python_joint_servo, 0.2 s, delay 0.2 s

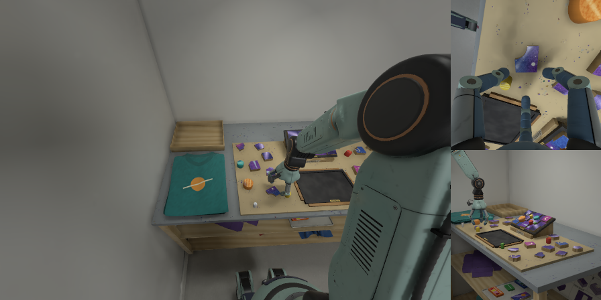R joints 10 19 122 3 31 -6, 384 -67 63, 0 0 -100, 100 -10 0, 64, tips 0 -40 147, 35 20 147, -35 20 147. Torso joints 269. Base. Camera 52 205 678, 68 -4 -74, -6 -100 0
arm.servo_j([0.167, 0.333, 2.122, 0.050, 0.547, -0.113])
arm.gripper.move(0.064)
arm.move_thumb(0.000, -0.040, 0.147)
arm.move_index(0.035, 0.020, 0.147)
arm.move_middle(-0.035, 0.020, 0.147)
torso.move(0.269)
base.move(0.000, 0.000, 0.000)

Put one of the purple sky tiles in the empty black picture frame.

arm.servo_j([0.165, 0.351, 2.125, 0.054, 0.524, -0.115])
